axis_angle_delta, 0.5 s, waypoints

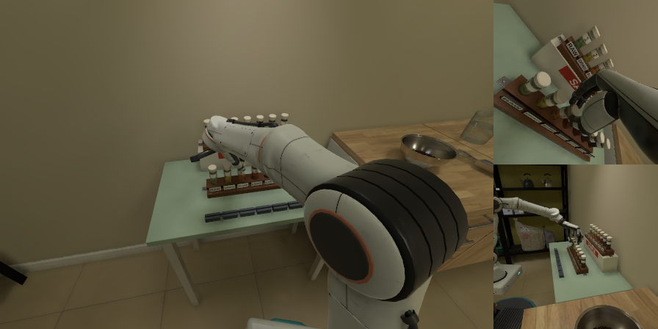R 642 277 122, 19 -31 -93, 95 31 9, 25, tips 17 44 176, 34 90 177, 9 92 178, -15 62 79, -31 59 72. Base. Head 7 38. Camera 25 168 614, 78 10 -62, 13 -99 0

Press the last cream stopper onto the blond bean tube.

position: -0.1 -0.1 -0.1; rotation: -0.11 0.99 0.01 1.0; gripper: 1.3; thumb: 0.0 -0.1 0.0; index: 0.0 0.1 0.0; middle: 0.0 0.1 0.0; ring: 0.0 0.0 0.0; little: 0.1 0.0 0.0
base: 0.0 0.0 0.0
